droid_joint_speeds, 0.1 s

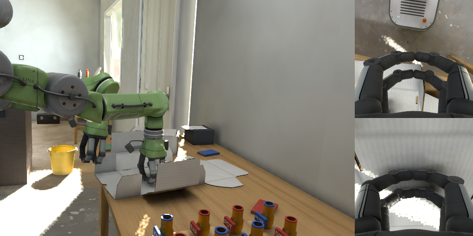R joints -25 10 51 27 147 106 74, 532 18 -2, 1 2 -100, -12 99 2, 0, tips 19 -7 128, 18 4 128, -18 6 128, -18 -5 128. L joints -11 -39 75 66 130 146 51, 350 108 45, -19 -11 -97, -13 99 -9, 0, tips 18 8 131, 18 -5 130, -18 -6 131, -18 6 131. Torso joints 759. Base. Camera 214 -852 372, 41 90 -17, 91 -40 6

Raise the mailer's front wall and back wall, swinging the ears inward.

[0.00, 0.00, 0.00, 0.00, 0.00, 0.00, 0.00, 1.00, 0.000, 0.010, -0.010, 0.000, -0.011, -0.011, 0.000, -0.005, -0.010, 0.000, 0.017, -0.010, -0.01, 0.15, 0.24, -0.36, -0.24, 0.24, -0.18, 1.00, 0.000, 0.000, 0.000, 0.000, 0.000, 0.000, 0.000, 0.000, 0.000, 0.000, 0.000, 0.000, -0.002, 0.000, 0.000, 0.00]
